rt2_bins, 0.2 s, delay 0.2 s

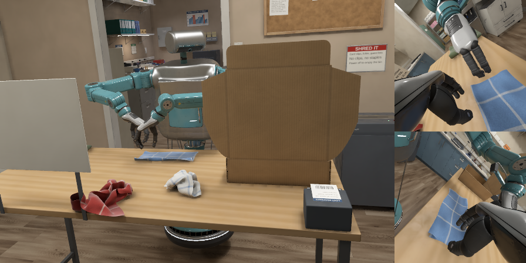R 464 -134 84, 1 1 -100, 18 98 1, 39, tips 15 20 124, 21 74 125, 4 74 125. L 550 -58 85, 0 0 -100, -28 96 0, 40, tips 15 -19 124, 21 -74 125, 4 -74 125. Base. Camera 1883 566 536, -93 -27 -27, -26 96 -7

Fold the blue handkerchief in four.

0 119 132 117 128 127 144 150 128 128 128 128 128 128 128 128 128 123 112 118 128 128 115 149 128 128 128 128 128 128 128 128 128 128 128 128
